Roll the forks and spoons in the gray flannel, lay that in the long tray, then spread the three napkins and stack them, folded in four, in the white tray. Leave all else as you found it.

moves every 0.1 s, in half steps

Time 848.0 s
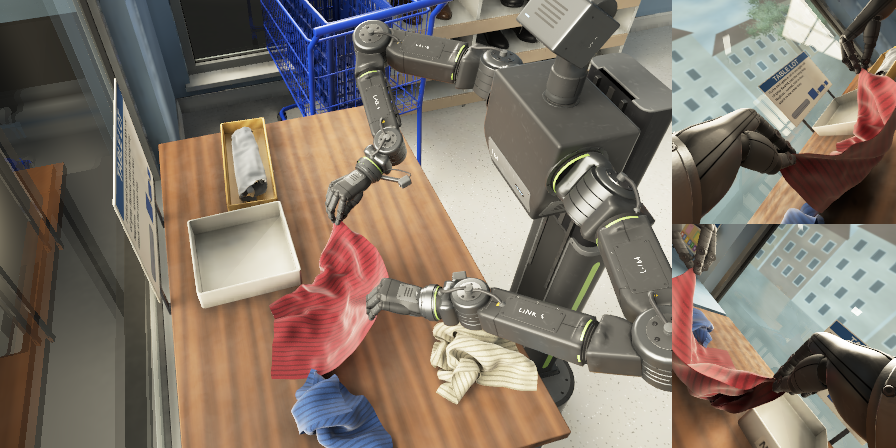C546 R496719465463587467435450442000t510532606i515541605m503541607r489538602l477539592e519671564 L513717406448584517580555474000t513466604i517459605m502461606r489462603l476460592e613669352

R507458549496496507500e533480559 L502464539e488498498
R508456547494496506500 L504464539501496504500e485498499
R510458547494496506500 L504464539e485500499
R508458547494496504500 L502464539501496504500e481498500
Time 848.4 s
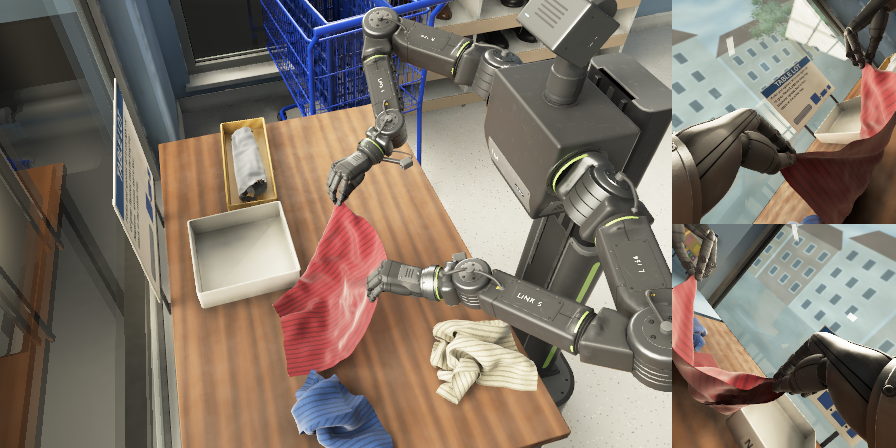C546 R497712472461584463439446442000t510532606i515541605m503541607r489538602l477539592e525668574 L513711412446583516579556476000t513466604i517459605m502461606r489462603l476460592e611669353

R508462545496496505500 L503466537e481496500
R506466538496496505500 L502472532
R505474529 L503478524501498503500
R504482520497498503500 L503484518
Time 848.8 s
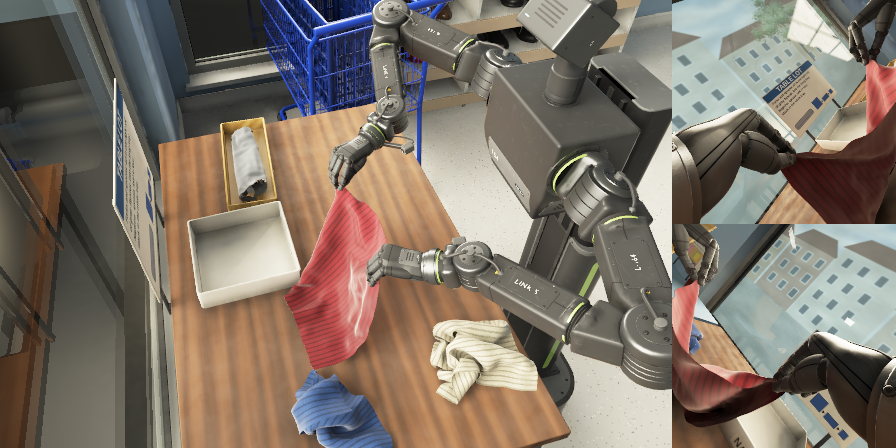C546 R497707478459583461441444442000t510532606i515541605m503541607r489538602l477539592e531666582 L514706417445582516579557478000t513466604i517459605m502461606r489462603l476460592e608668353

R503490511
hold
hold
hold
R504498501
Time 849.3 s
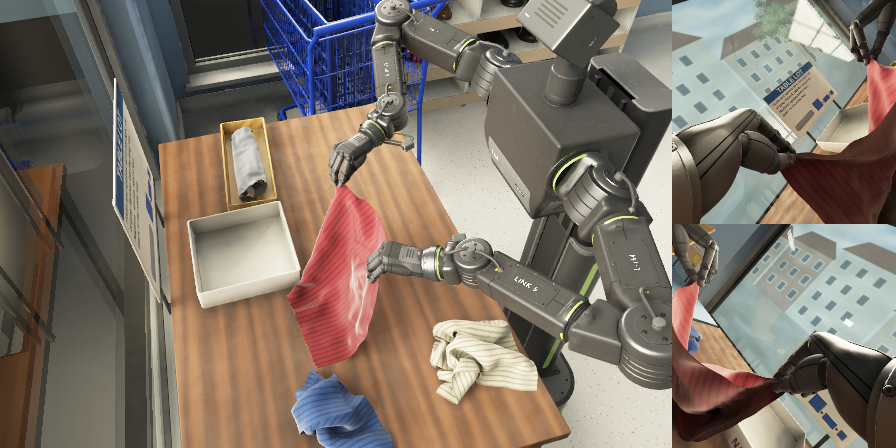C546 R498706479459582460441443443000t510532606i515541605m503541607r489538602l477539592e533667584 L514706418445582516579558478000t513466604i517459605m502461606r489462603l476460592e608668353

hold
R502492501 L502494501
R502482501e500482500 L502482501e496482501
R502464501e500464500 L502464501e496464501
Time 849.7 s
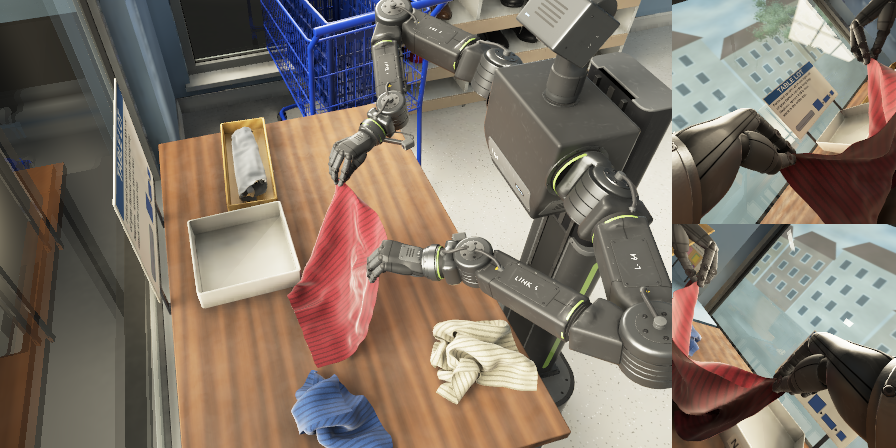C546 R498704479459582460441443443000t510532606i515541605m503541607r489538602l477539592e533666584 L513704418445582516579558478000t513466604i517459605m502461606r489462603l476460592e608667353

R502448501e500448500 L502446501e496446501
R502434501e502438501 L502434501e498440499
R502432501e502440501 L502432501e497440501
R502438501e502442501 L502438501e497444501
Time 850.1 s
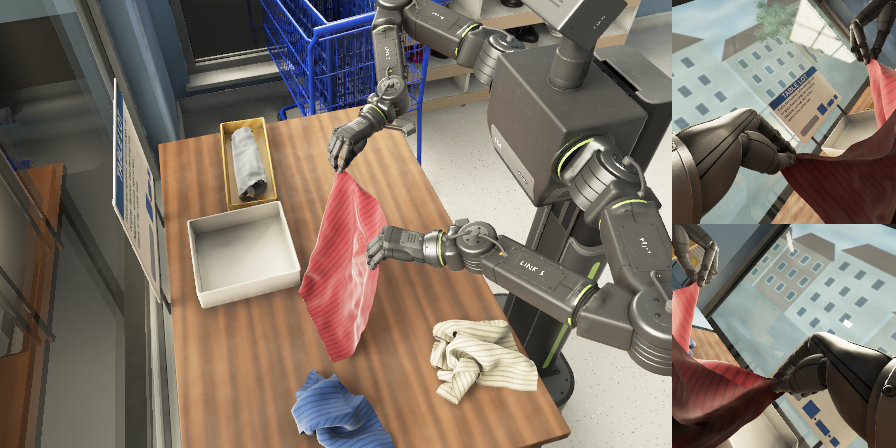C546 R498694479459582460442443442000t510532606i515541605m503541607r489538602l477539592e533657584 L513694418445582516579558478000t513466604i517459605m502461606r489462603l476460592e608658353

R502448501e500450500 L502448501e497450501
R502452501e500454500 L502452501e497454501
R502456501e500458500 L502456501e496458499
R504452501e500454500 L504452501e496452501
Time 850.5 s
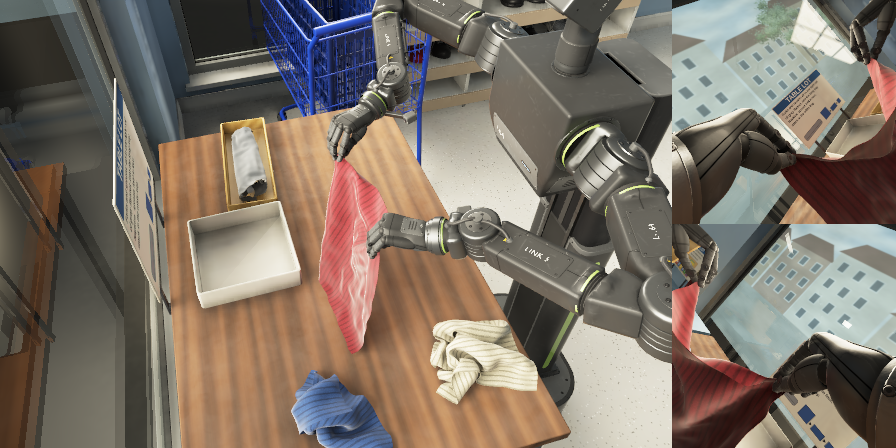C546 R498686479459582460441443442000t510532606i515541605m503541607r489538602l477539592e533649584 L513686418445582516579558478000t513466604i517459605m502461606r489462603l476460592e608650353

R504448501e500448500 L504448501e496448501
R504450501e498448499 L504450501e496448501
R501462503e498456499 L502462501e494456500
L502478501e496474501
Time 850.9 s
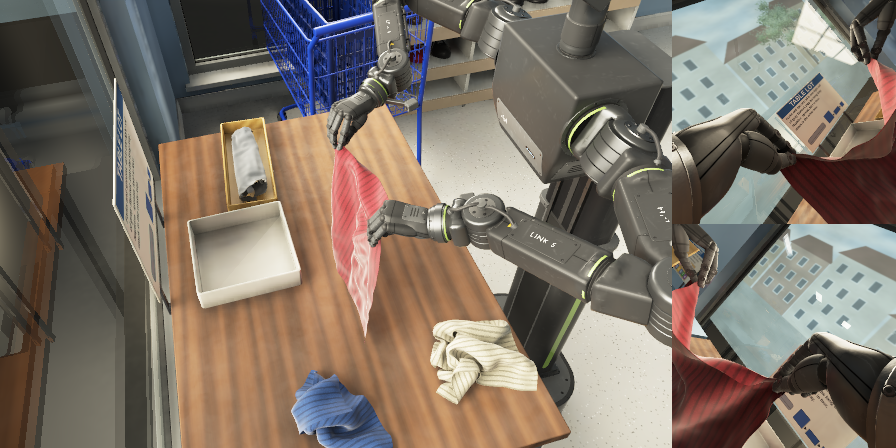C546 R498679479459582460441443443000t510532606i515541605m503541607r489538602l477539592e533640584 L514679418445582516579558478000t513466604i517459605m502461606r489462603l476460592e608641353

hold
hold
hold
hold
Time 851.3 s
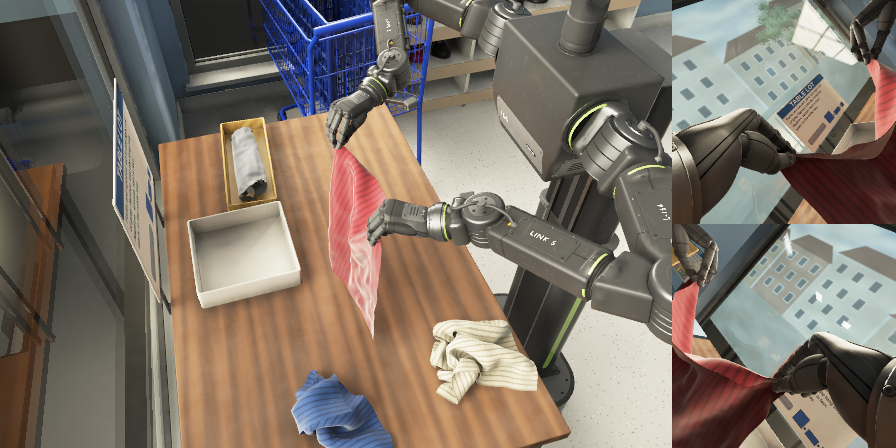C546 R497678479459582460441443443000t510532606i515541605m503541607r489538602l477539592e533639584 L513678418445582516579558478000t513466604i517459605m502461606r489462603l476460592e607640353

hold
hold
hold
hold
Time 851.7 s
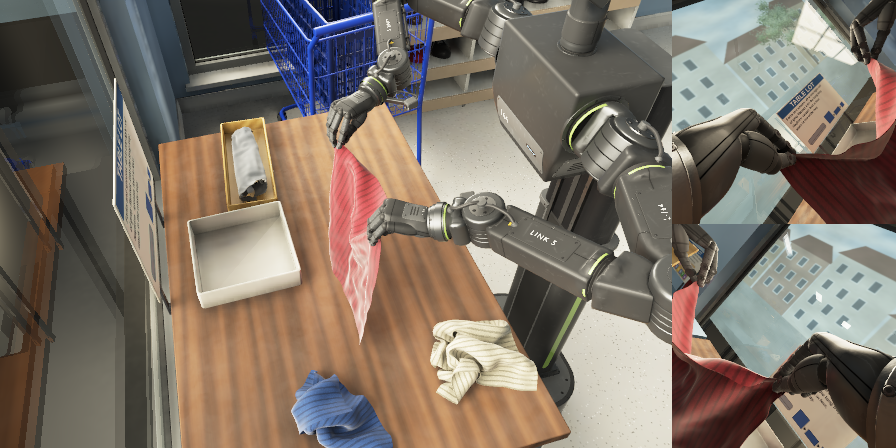C546 R498678479459582460441443443000t510532606i515541605m503541607r489538602l477539592e533639584 L513678418445582516579558478000t513466604i517459605m502461606r489462603l476460592e608640353

hold
hold
hold
hold
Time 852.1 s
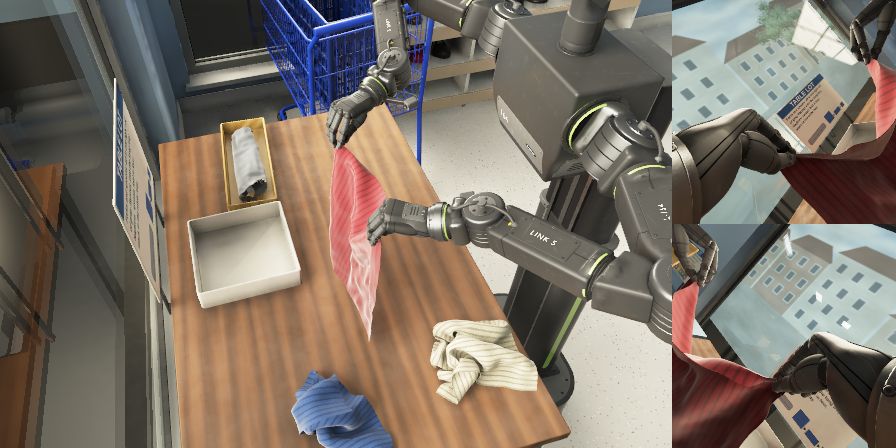C546 R498678479459582460441443443000t510532606i515541605m503541607r489538602l477539592e533639584 L513678418445582516579558478000t513466604i517459605m502461606r489462603l476460592e608640353

hold
B499500498
B497500490
B494500477
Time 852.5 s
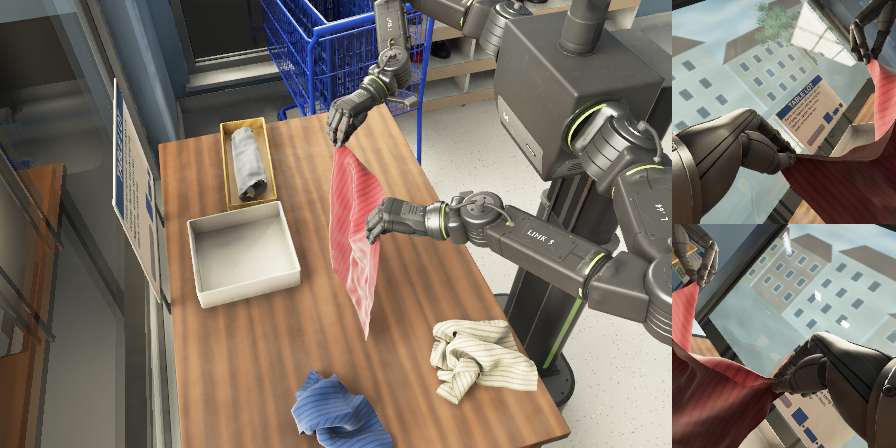C546 R498678481458582461440443444000t510532606i515541605m503541607r489538602l477539592e534639585 L513678420445582517578558477000t513466604i517459605m502461606r489462603l476460592e607640353

B490501464
R505498504 B487501452
B484502442
B482502433
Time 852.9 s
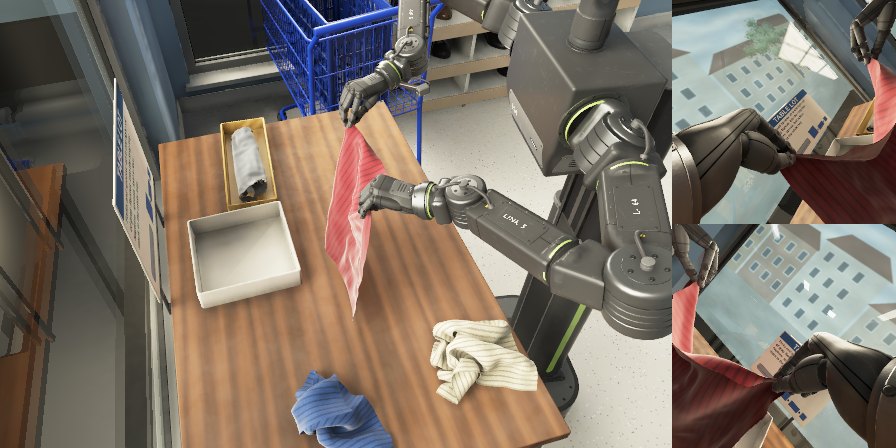C546 R505678500453582467433443453000t510532606i515541605m503541607r489538602l477539592e553639596 L510678437448582525574558466000t513466604i517459605m502461606r489462603l476460592e595640356

B480502426
B479502421
B478503419
B478503419
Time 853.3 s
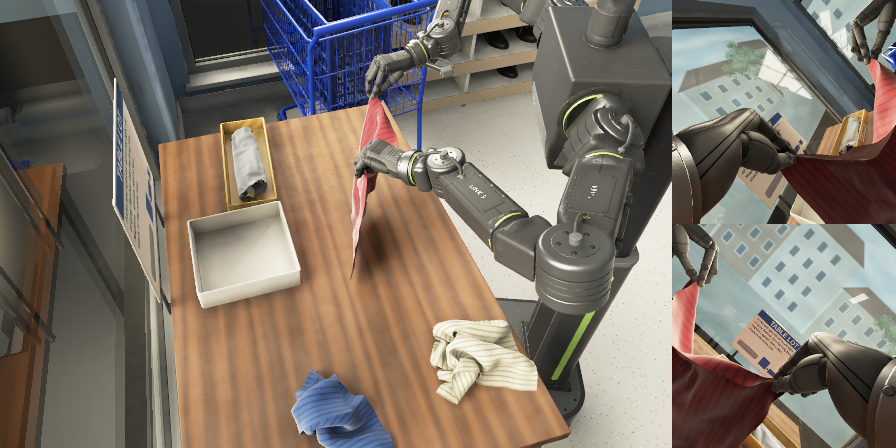C546 R520678526447582479424443469000t510532606i515541605m503541607r489538602l477539592e587639608 L511678463455582536565558450000t513466604i517459605m502461606r489462603l476460592e576640366

B479502421
B480502425
B481502432
B484502441
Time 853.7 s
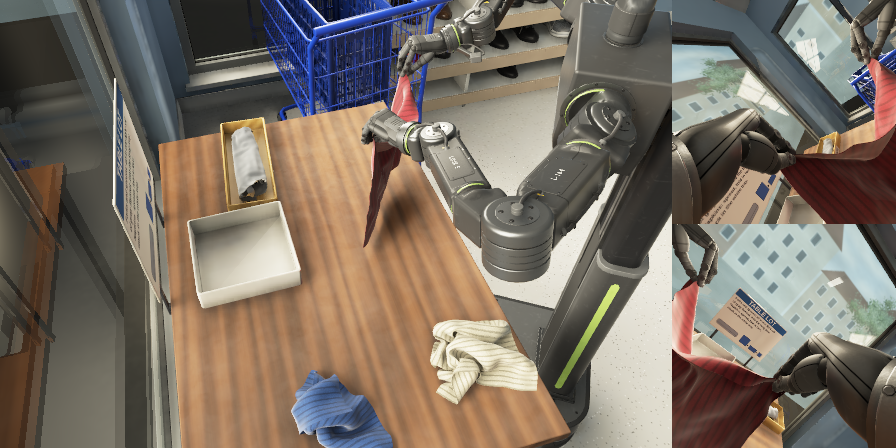C546 R538678546444582490419443485000t510532606i515541605m503541607r489538602l477539592e623639613 L517678487463582544553558438000t512466604i517460605m502461606r489462603l476460592e560640378

B487501452
B490501463
B493500476
B497500488
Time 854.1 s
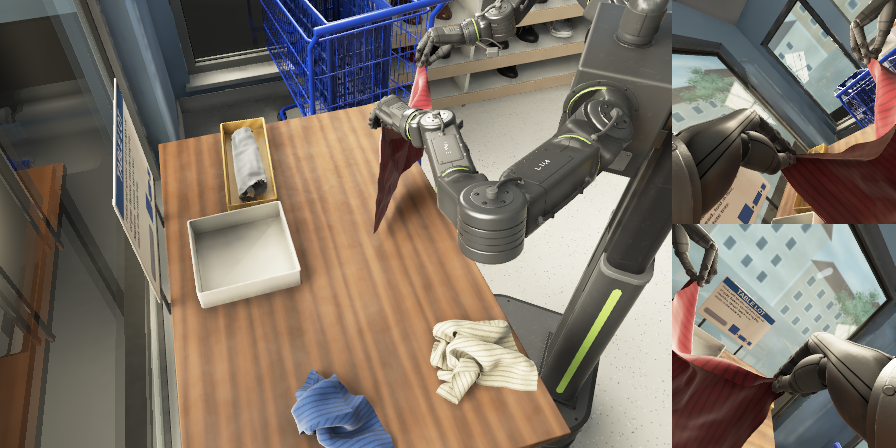C546 R548678554443582495418443493000t510532606i515541605m503541607r489538602l477539592e642639612 L522678497468582548547558433000t512466604i517460605m502461606r489462603l476460592e552640387

hold
hold
hold
hold
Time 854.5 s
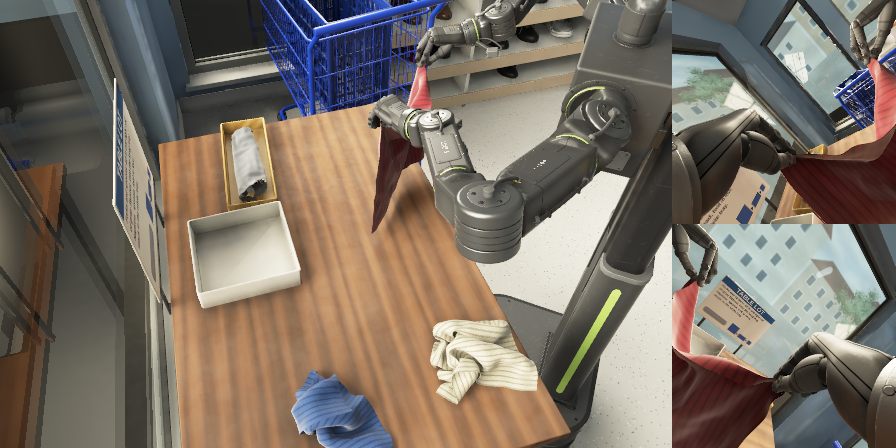C546 R548678554443582496418443493000t510532606i515541605m503541607r489538602l477539592e643639612 L521678497468582548547558433000t512466604i517460605m502461606r489462603l476460592e552640387

hold
hold
hold
hold
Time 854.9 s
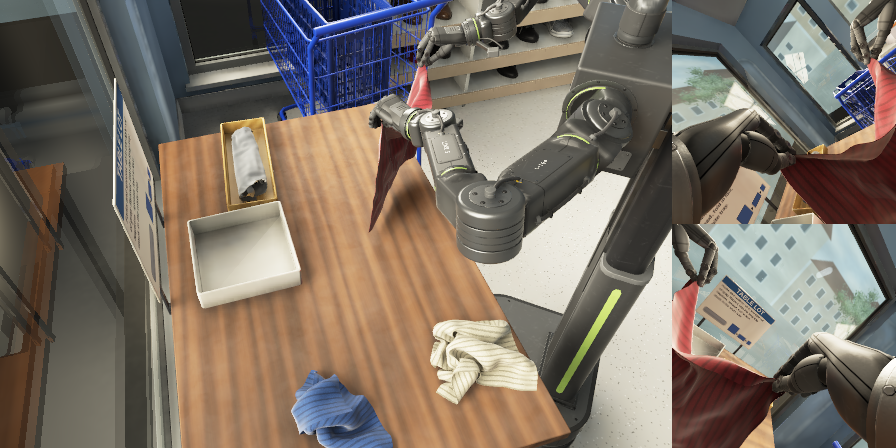C546 R548678554443582496418443493000t510532606i515541605m503541607r489538602l477539592e643639612 L522678497468582548547558433000t512466604i517460605m502461606r489462603l476460592e552640387

R501500497 L498500501
R500500496500498500500 L493500503500498500500
R502500493500496500500 L483500507
R499500492500494500500 L475500512500496500500
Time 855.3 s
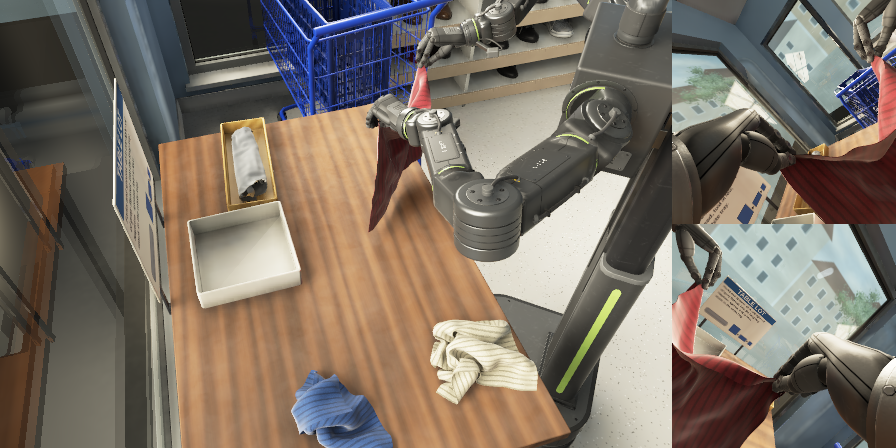C546 R548678553443582495418443492000t510532606i515541605m503541607r489538602l477539592e642639612 L520678498467582547547558433000t512466604i517460605m502461606r489462603l476460592e551640388

R497502488501492497500 L464502517500494500500
R497504486501490497500 L454504520500492500500
R496504484501490497500 L449504522500492500500
R495504483499490498500 L447504523501492502500
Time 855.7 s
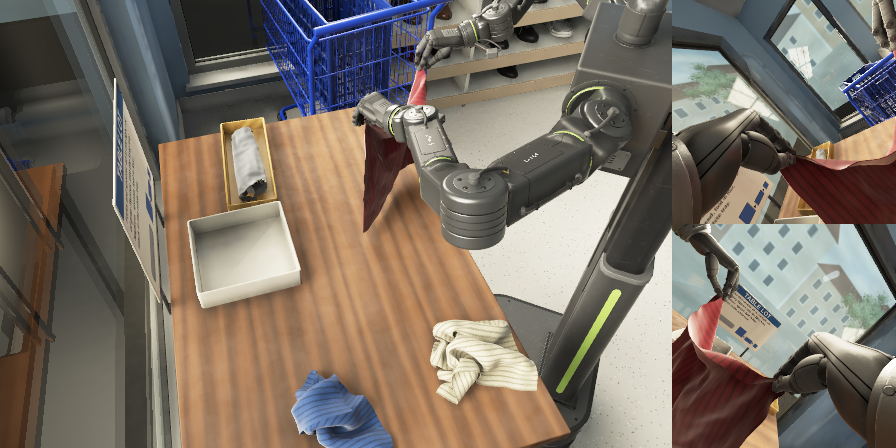C546 R547679551445583492418444488000t510532606i515541605m503541607r489538602l477539592e641639612 L512679501466582546550557435000t512466604i517460605m502461606r489462603l476460592e547639392

R495504483501490497500 L445504524501492502500
R495504481501488497500 L445504524501492502500e471490541
R495504483501488497500 L445504524500490500500
R493504483499488498500 L443502525500490500500
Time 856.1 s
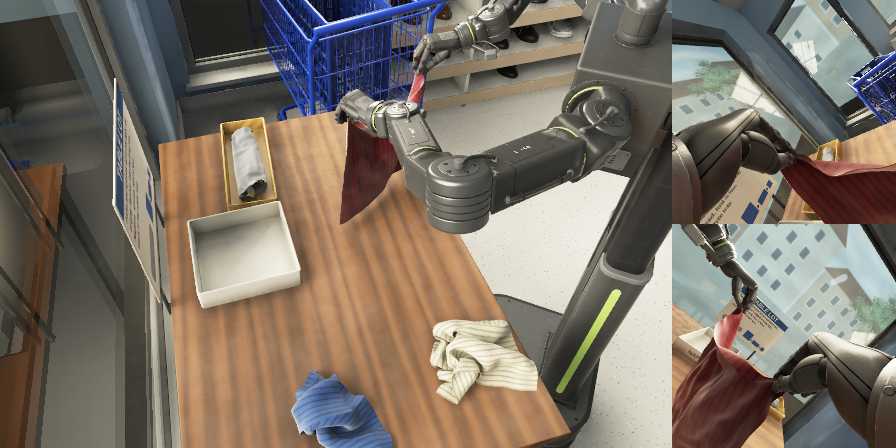C546 R546680548447584489418446482000t510532606i515541605m503541607r489538602l477539592e638638612 L502680505464582544553557438000t512466604i517460605m502461606r489462603l476460592e543638399

R493504483499488498500 L443502525498490501500
R495504483501488497500 L443504525501492502500
R495504481501488497500 L445504524501492502500
R495504481501490497500 L445504524501490502500
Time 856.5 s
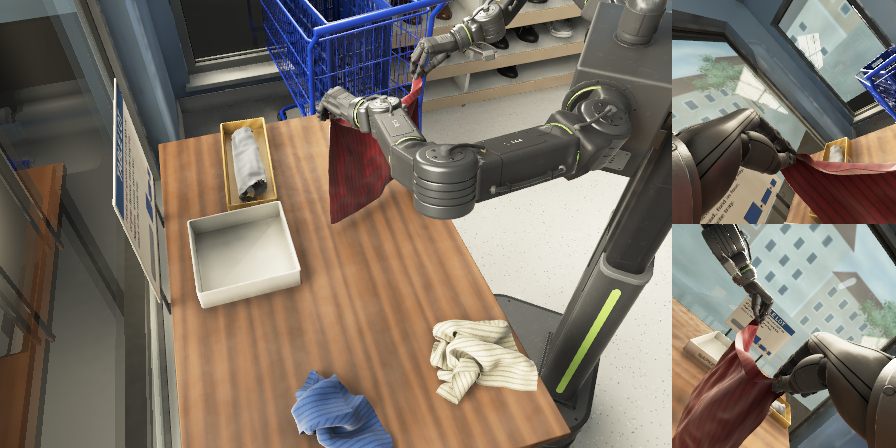C546 R545681545449585486419447476000t510532606i515541605m503541607r489538602l477539592e636638611 L492681510461582543556557440000t512466604i517460605m502461606r489462603l476460592e539637406

R495504481501490497500 L445504524500490500500
R495504483501488497500 L445504524500490500500e479496549
R495504483501488497500 L445502524500492500500
R495504483499488498500 L445502524501492502500
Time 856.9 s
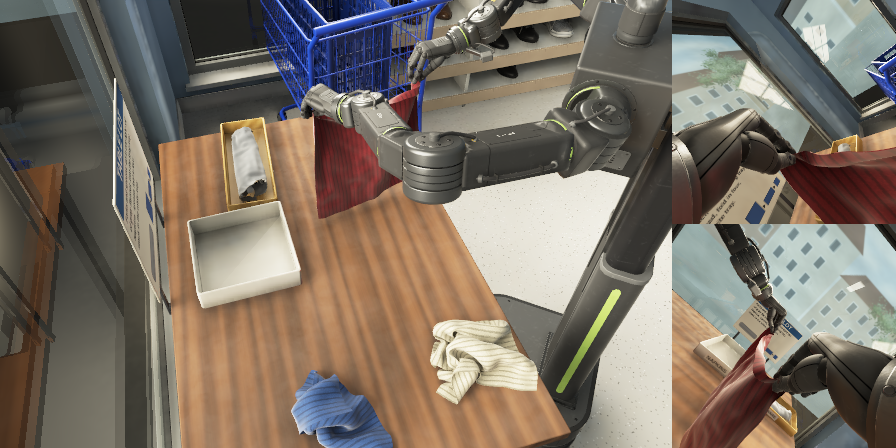C546 R543682543451586484419448471000t510532606i515541605m503541607r489538602l477539592e633637610 L483682513460582541559557443000t513466604i517459605m502461606r489462603l476460592e535637413

R495504483499490498500 L445502524499492503500
R495504483499490498500 L447504523499490503500
R496504484501490497500 L454502520500492500500
R497502486501492497500 L462502517500492500500
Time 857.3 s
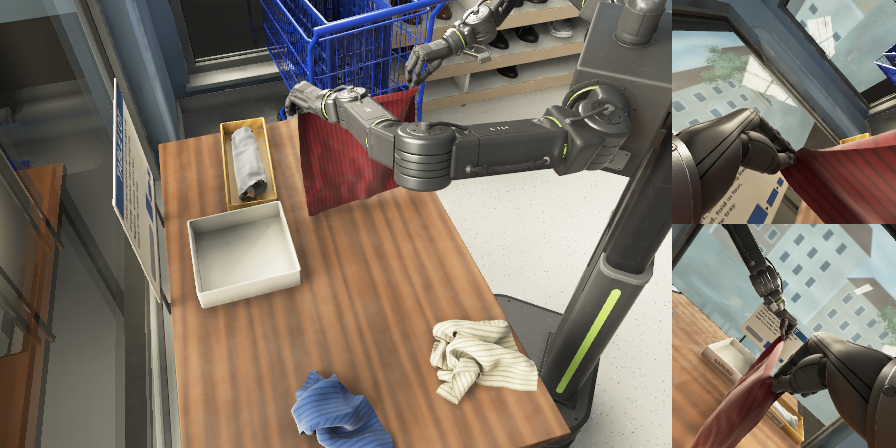C546 R542683540453586480421450466000t510532606i515542605m503541607r489538602l477539592e630636609 L473683518458582538562557446000t513466604i517459605m502461606r489462603l476460592e533638421

R500502489 L472500511
R502500493500496500500 L481500505
L490498502
hold
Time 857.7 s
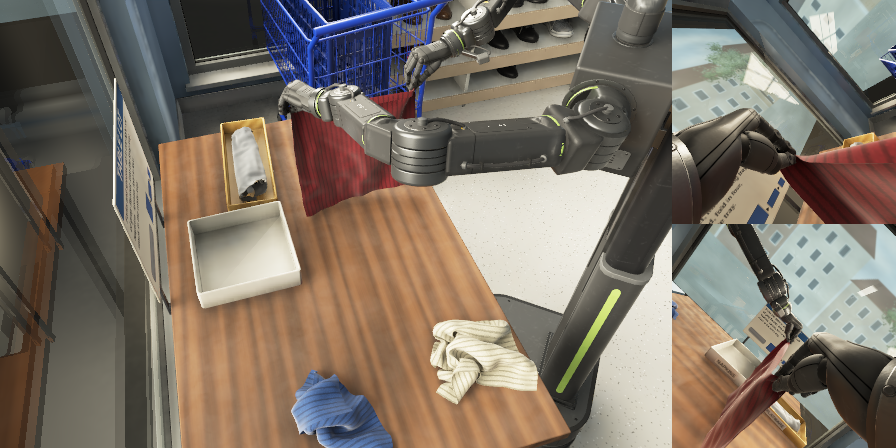C546 R541683538454586480421450464000t510532606i515544606m503541607r489538602l477539592e629636609 L470683519457582537562557446000t513466604i517459605m502460607r489462603l476460592e532638424

R504498499
hold
hold
hold
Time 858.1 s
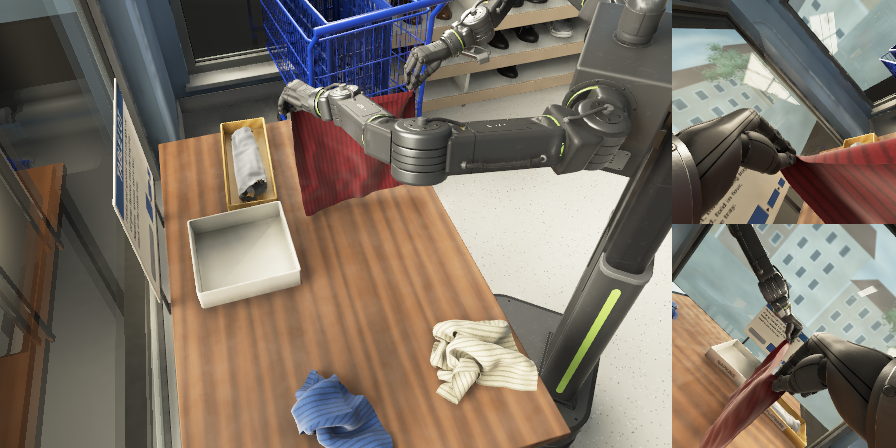C546 R541683538454586480421450464000t510532606i515544606m503541607r489538602l477539592e629636609 L470683520457582537562557447000t513466604i517459605m502460607r489462603l476460592e532638424

hold
hold
hold
hold
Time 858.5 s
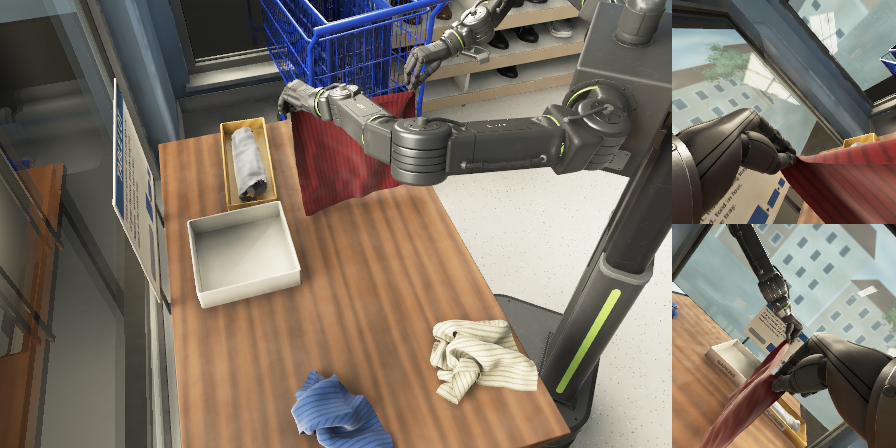C546 R541683538454586480421450464000t510532606i515544606m503541607r489538602l477539592e629636609 L470683520457582537562557447000t513466604i517459605m502460607r489462603l476460592e532638424

hold
hold
hold
hold
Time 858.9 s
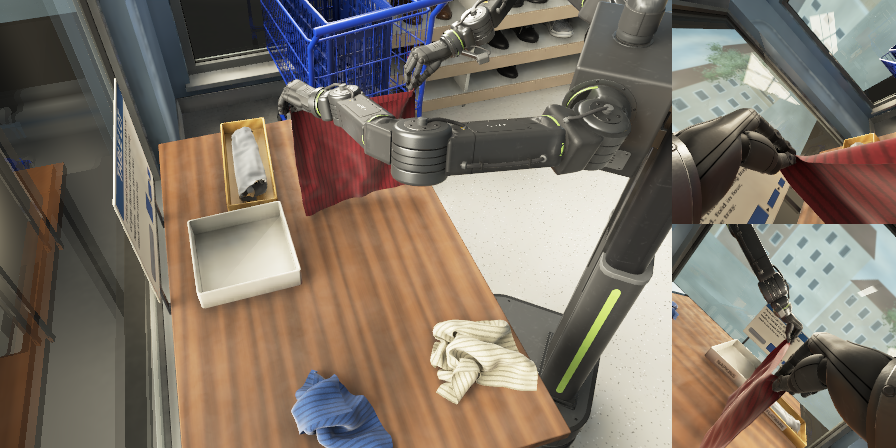C546 R541683538454586480421450464000t510532606i515544606m503541607r489538602l477539592e629636609 L470683520457582537562557447000t513466604i517459605m502460607r489462603l476460592e532638424

hold
hold
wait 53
Le499528496
Le499554487
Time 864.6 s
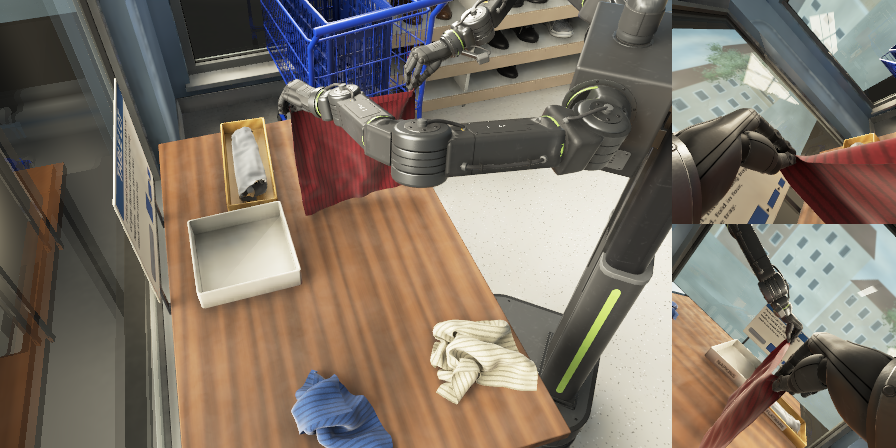C546 R541683538454586480421450464000t510532606i515544606m503541607r489538602l477539592e629636609 L470683520457582537562557447000t513466604i517459605m502460607r489462603l476460592e532639424

L501500497e503572486
Le504578488
Le506584493
Le509586496
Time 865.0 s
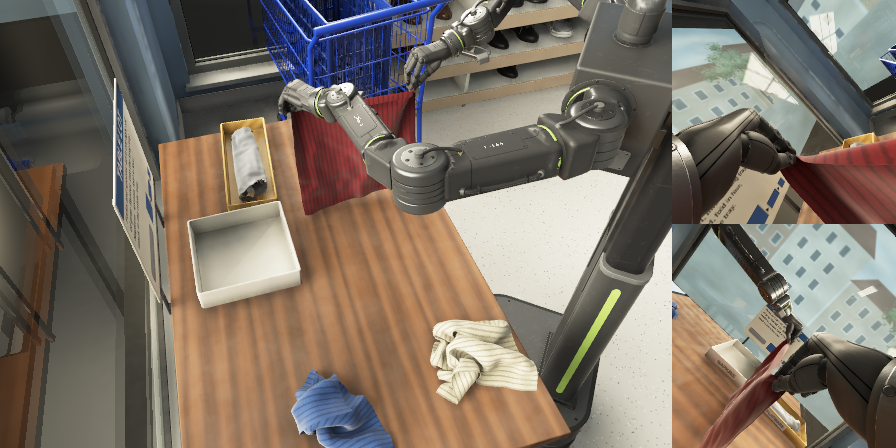C546 R541683538454586480421450464000t510532606i515544606m503541607r489538602l477539592e629636609 L470683520457582537562557446000t513466604i517459605m502460607r489462603l476460592e532651422

Le512586502
Le513580506
Le515580511
R504502499 L500502496e513566512
